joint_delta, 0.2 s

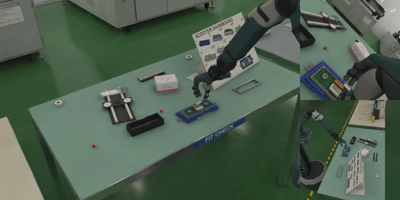R joints 12 39 108 -4 0, 629 -110 103, 0 0 -100, 98 -21 0, 25, tips 15 27 124, 24 67 126, 7 67 125. Torso joints 662. Base. Camera -8 873 871, 58 -60 -56, -75 -66 -7

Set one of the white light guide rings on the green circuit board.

R500501498501500501t500500500i500500500m500500500 B521500508
